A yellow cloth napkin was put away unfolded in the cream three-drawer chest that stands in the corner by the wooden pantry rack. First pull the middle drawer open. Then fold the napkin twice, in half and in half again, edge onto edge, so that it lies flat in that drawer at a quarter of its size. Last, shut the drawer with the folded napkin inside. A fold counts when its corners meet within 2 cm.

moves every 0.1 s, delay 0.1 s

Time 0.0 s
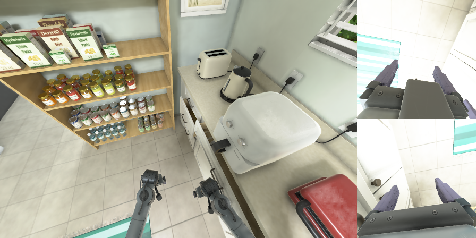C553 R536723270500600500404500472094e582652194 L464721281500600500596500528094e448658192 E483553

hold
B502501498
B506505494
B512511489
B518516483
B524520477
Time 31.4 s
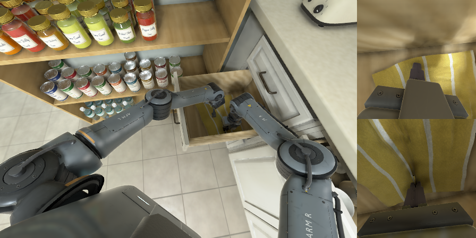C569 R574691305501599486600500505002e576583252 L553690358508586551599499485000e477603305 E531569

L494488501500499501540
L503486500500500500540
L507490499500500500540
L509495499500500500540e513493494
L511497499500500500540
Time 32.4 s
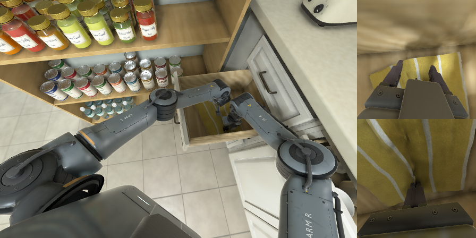C569 R574691305501599486600500505002e576583252 L559684358508586551599500486070e485599301 E531569

hold
hold
hold
L502503499
L504506498
L504511497
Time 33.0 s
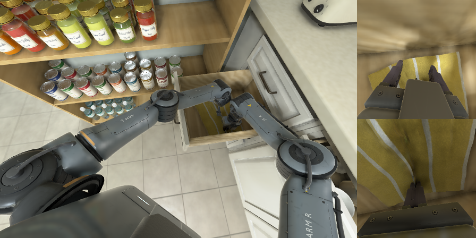C569 R574691305501599486600500505002e576583252 L560685358508586551599499486070e487599298 E531569

L501516499
L501514500e509506486
L501510499e506505490
L500506499e502503496
L499505499e500502499
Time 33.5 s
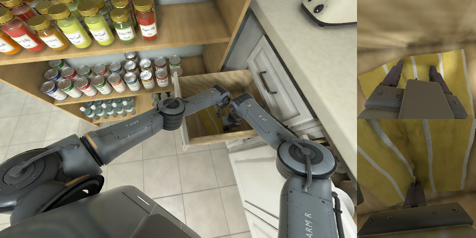C569 R575691305501599485600500505002e576583252 L561690358507586551599500486070e491601293 E531569

L499505499499500500490e499503500
Le499503500
hold
hold
hold
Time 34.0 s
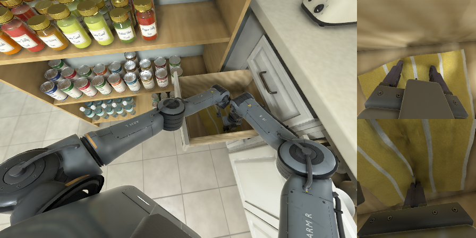C569 R575691305501599485600500505002e576583252 L561690358507586551599500486061e491601293 E531569

L498505498500500500497
hold
hold
L498505498499500500492
L498504498
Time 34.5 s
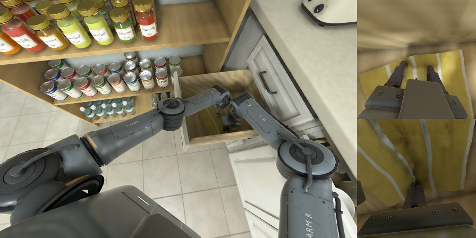C569 R575691305501599485600500505002e576583252 L561690358507586551599500486051e491601293 E531569

L498504498499500500490
Le493505504
L498504498500500500490
L498504498
L499504498499500500490
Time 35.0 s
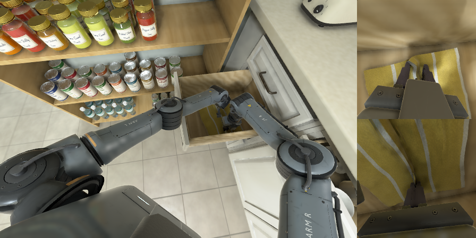C569 R575691305501599485600500505002e576583252 L561690358507586551599500486031e489603294 E531569

hold
L498504498500500500490
L498504498500500499490
L498503498499501500494
L498504498499501500494
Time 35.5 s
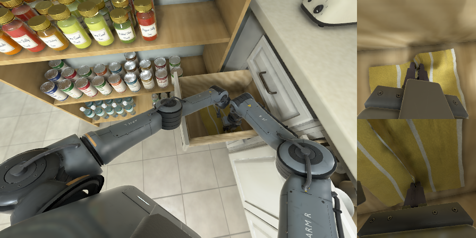C569 R575691305501599486600500505002e576583252 L561690358507586551599500486002e489603295 E531569

L499503498500500500500
L498502498
hold
L498503499
hold
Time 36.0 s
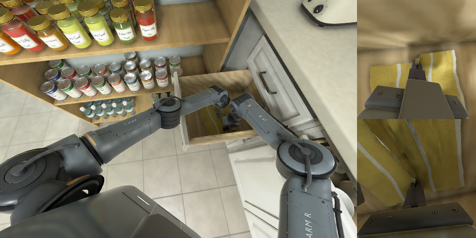C569 R575691305501599486600500505002e576583252 L561690358508586551599500486002e488603295 E531569

hold
R499498498500500499500 L499499499500500499500
R499492498500500498500 L499493499500500498500
R500483500501500496500 L499484501501500496500
R501476501501500494500 L501475502501500494500
R504472501501500493500 L504472501501500493500
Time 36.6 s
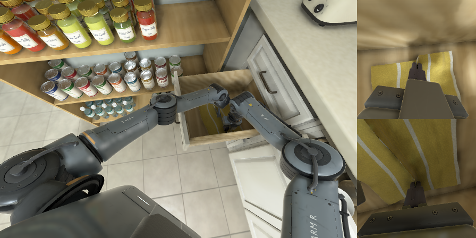C569 R575686305506599486600495505002e578577251 L561685358512585552599495486002e480603303 E531569

R507471500501501492500 L509471500502501492500
R513471499502502491500 L517472500502502490500
R517471499502503491500 L524472501502503489500
R519471500501504491500 L527471502502504489500e498489507
R520472500501504491500 L527471502503504489500
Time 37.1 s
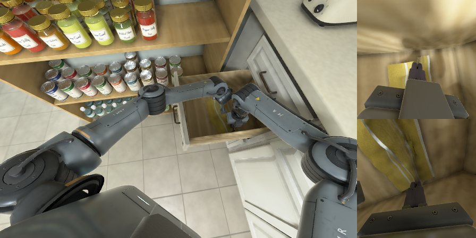C569 R581670305521597489598479501002e581566250 L570669358528579554596478482002e474600309 E531569

R518473500502503491500 L525473502502503489500
R517476499502502491500e499481499 L523477500502503490500
R512483499501502494500e495482501 L517483500502502493500
R507489500500502496500e495488501 L511489500501501495500
R504495500e497495501 L505494500
